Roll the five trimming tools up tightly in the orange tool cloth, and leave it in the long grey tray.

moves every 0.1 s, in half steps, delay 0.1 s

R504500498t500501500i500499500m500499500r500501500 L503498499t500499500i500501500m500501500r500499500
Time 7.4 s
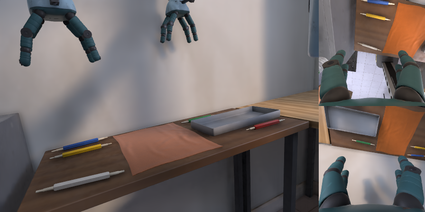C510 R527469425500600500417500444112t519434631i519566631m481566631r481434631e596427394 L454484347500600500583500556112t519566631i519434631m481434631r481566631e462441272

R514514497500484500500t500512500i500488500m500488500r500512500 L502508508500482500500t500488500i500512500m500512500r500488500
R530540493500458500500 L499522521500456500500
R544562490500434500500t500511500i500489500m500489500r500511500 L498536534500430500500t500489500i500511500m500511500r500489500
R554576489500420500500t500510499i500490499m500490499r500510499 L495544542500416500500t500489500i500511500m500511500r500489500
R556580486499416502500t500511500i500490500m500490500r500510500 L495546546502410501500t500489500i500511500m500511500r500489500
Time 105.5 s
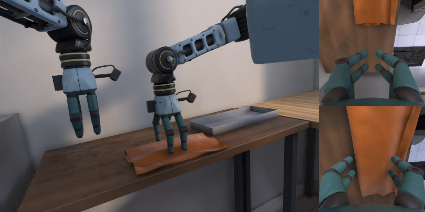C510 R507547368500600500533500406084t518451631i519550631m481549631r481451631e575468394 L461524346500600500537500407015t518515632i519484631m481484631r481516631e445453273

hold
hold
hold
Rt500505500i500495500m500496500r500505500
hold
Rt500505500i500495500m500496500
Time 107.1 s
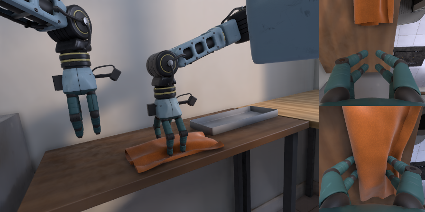C510 R507548368500600500533500406067t518456631i519539631m481540631r481462631e575469394 L461524346500600500537500407015t518515632i519484631m481484631r481516631e445453273

Ri500495500m500495500
hold
Ri500495500m500495500
Ri500495500
Rm500499500r500501500
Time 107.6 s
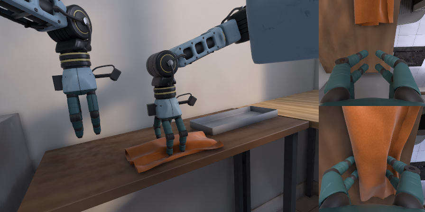C510 R507548368500600500533500406064t518456631i519537631m481538631r481463631e575469394 L461524346500600500537500407015t518515632i519484631m481484631r481516631e445453273

Rt500503500m500496500r500505500
Rt500505500i500493499m500492499r500508499
Rt500505500
Rt500504500i500492499m500492499r500509499
Rt500504500m500492500r500510499
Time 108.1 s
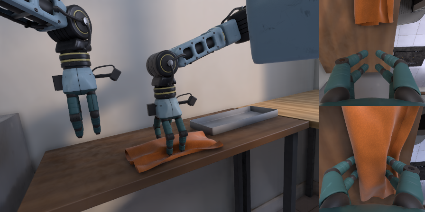C510 R507548368500600500533500406059t518460631i519535631m481537631r481462631e575469394 L461524346500600500537500407015t518515632i519484631m481484631r481516631e445453273

hold
Ri500492500m500492499
hold
hold
Rt500504500m500492499r500510499
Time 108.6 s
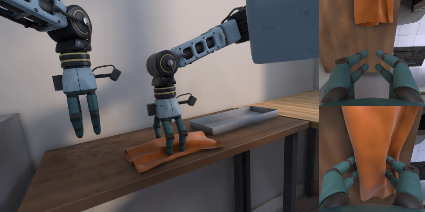C510 R507548368500600500533500406058t518460631i519534631m481536631r481463631e575469394 L461524346500600500537500407015t518515632i519484631m481484631r481516631e445453273

hold
hold
hold
Ri500492499
hold
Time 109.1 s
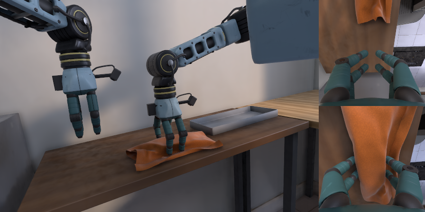C510 R507548368500600500533500406058t518460631i519534631m481537631r481464631e575469394 L461524346500600500537500407015t518515632i519484631m481484631r481516631e445453273

hold
hold
Rt500505499i500493499m500492499r500508499
Rt500505499i500494499m500493499r500508499
Rt500505499i500493499m500491499r500509499
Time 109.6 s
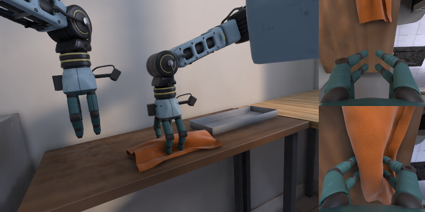C510 R507548368500600500533500406047t518464631i519527630m481531630r481469631e575469394 L461524346500600500537500407015t518515632i519484631m481484631r481516631e445453273

Rt500505500i500493499m500491499r500510499
Rt500505500i500492499m500490499r500510499
Rt500505500i500493499m500492499r500509499
Rt500505500i500494499m500493499r500508499
Rt500505500i500494499m500493499
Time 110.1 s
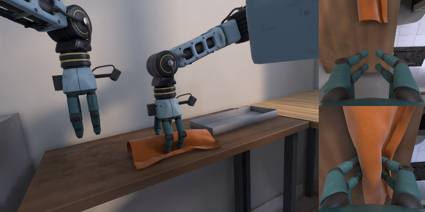C510 R507548368500600500533500406035t518470630i519521630m481524630r481476630e575469394 L461524346500600500537500407015t518515632i519484631m481484631r481516631e445453273

Rr500508498
Rt500504499i500494499m500492499
Rt500504499r500508498
hold
Rr500509499
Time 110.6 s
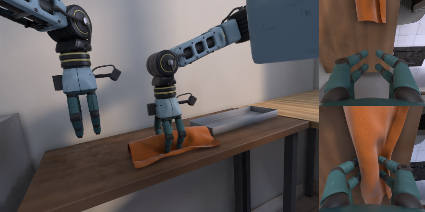C510 R507548368500600500533500406028t518474630i519518630m481522630r481478630e575469394 L461524346500600500537500407015t518515632i519484631m481484631r481516631e445453273

hold
Rt500504500i500494499m500494499
Ri500495499r500505499
Rt500504500i500494499r500505499
Rt500505499i500493498m500495499r500506498
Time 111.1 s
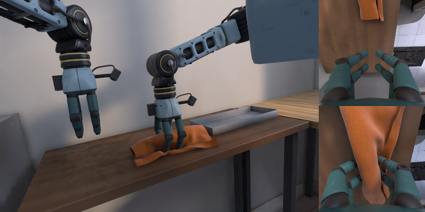C510 R507548368500600500533500406026t518475630i519517630m481517630r481482630e575469394 L461524346500600500537500407015t518515632i519484631m481484631r481516631e445453273

Rt500507499i500490497m500492498r500510497
Rt500508498i500489496m500490497r500511496
hold
Rt500507498i500489496m500490497r500511496
hold
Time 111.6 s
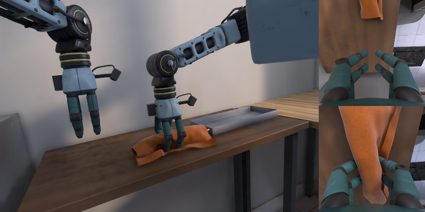C510 R507548368500600500533500406020t518478630i519514630m481515630r481484630e575469394 L461524346500600500537500407015t518515632i519484631m481484631r481516631e445453273

Rt500505499i500492497m500492497r500509497
Rt500505499i500491497m500491497r500511497
Rt500506499i500491497m500490497r500512496
hold
hold
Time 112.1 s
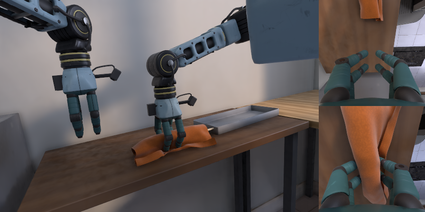C510 R507548368500600500533500406016t518480630i519512629m481515630r481485630e575469394 L461524346500600500537500407015t518515632i519484631m481484631r481516631e445453273

Rt500505499i500492497m500491497r500510497
Rt500504499i500493498m500492498r500509498
Rt500503499i500494498m500493498r500508498
Rt500502500i500495499m500494499r500507499
Rt500500501i500498500m500498499r500503499
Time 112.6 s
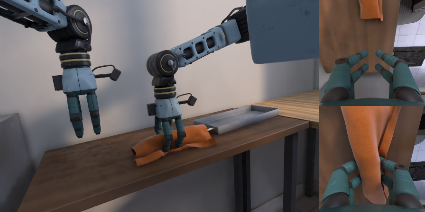C510 R507548368500600500533500406016t518480630i519513630m481515630r481485630e575469394 L461524346500600500537500407015t518515632i519484631m481484631r481516631e445453273

Rt500499501i500500501m500499500r500502500
hold
hold
hold
Rm500499500
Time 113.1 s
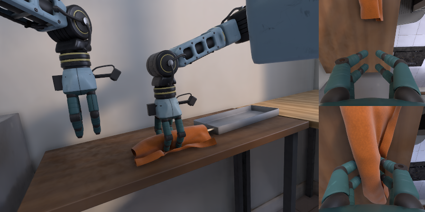C510 R507548368500600500533500406018t518479631i519513631m481516631r481484631e575469394 L461524346500600500537500407015t518515632i519484631m481484631r481516631e445453273

hold
hold
Rr500502500
hold
hold
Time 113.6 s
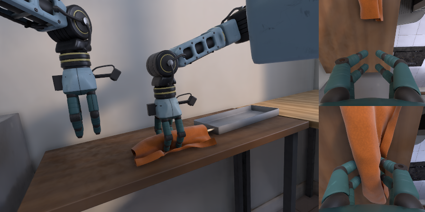C510 R507548368500600500533500406019t518479631i519513631m481516631r481484631e575469394 L461524346500600500537500407015t518515632i519484631m481484631r481516631e445453273

hold
hold
hold
hold
hold
